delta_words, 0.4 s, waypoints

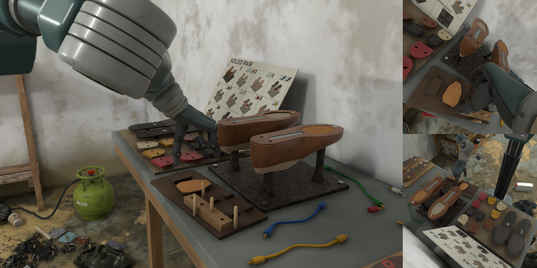R -9 306 745, 1 100 1, 89 -2 45, 61, tips 14 -5 124, 15 98 125, 6 44 74, -9 40 66, -22 39 59. Base. Camera 1226, 0 32 95, 100 0 0

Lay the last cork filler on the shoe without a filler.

R left 7 down 49 away 1 tipaway 0 open 1t500500500m500500500r500500500l500500499 B500500500
